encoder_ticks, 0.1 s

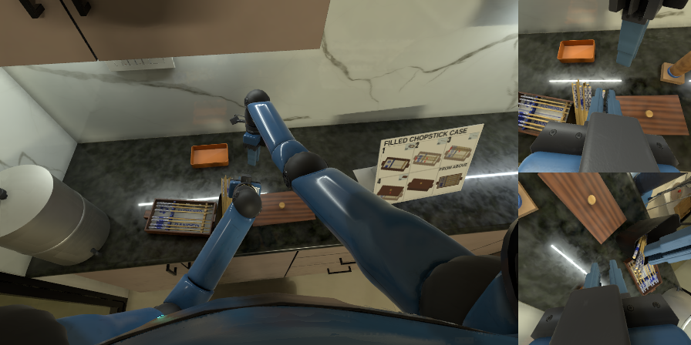R joints -15 51 36 10 -102 134, 614 -38 1028, -29 9 -95, -83 46 30, 20. L joints -38 1 105 -30 -70 27, 524 7 1028, 72 4 -70, -12 -98 -18, 10. Torso joints 833. Base. Head -6 57. Camera 100 -7 1745, 54 -5 -84, -10 -100 0
1881,2623,2463,2158,888,3572,20,1621,2057,3239,1706,1248,2358,10,833,0,0,2048,1983,2701

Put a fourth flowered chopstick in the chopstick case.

1881,2624,2461,2158,889,3571,20,1603,2074,3210,1653,1225,2400,10,833,0,0,2048,1983,2701
